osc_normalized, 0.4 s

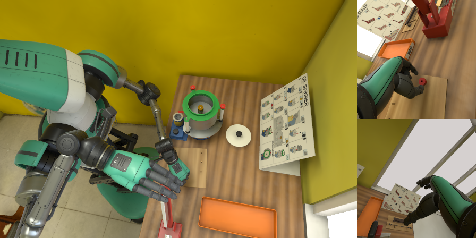R 452 -219 571, 49 -9 -87, 85 -15 50, 96, tips 15 -12 123, 21 106 124, 4 106 125, -13 107 122, -28 104 102. L 427 -82 50, -1 0 -100, -72 69 1, 20, tips 15 -22 124, 15 -71 125, 6 -44 74, -10 -40 66, -22 -39 60. Base. Camera 574 -343 1129, -18 47 -86, 97 22 -8

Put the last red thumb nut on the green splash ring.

[0.000, 0.000, 0.000, 0.000, 0.000, 0.000, -1.00, 0.000, 0.000, 0.000, 0.000, 0.000, 0.000, 0.000, 0.000, 0.000, 0.000, 0.000, 0.000, 0.000, 0.000, 0.000, 0.005, 0.007, -0.105, -0.006, -0.019, 0.000, 0.58, 0.000, 0.000, 0.000, 0.000, 0.000, 0.000, 0.000, 0.000, 0.000, 0.000, 0.000, 0.000, 0.000, 0.000, 0.000, 0.000, 0.000, 0.000]
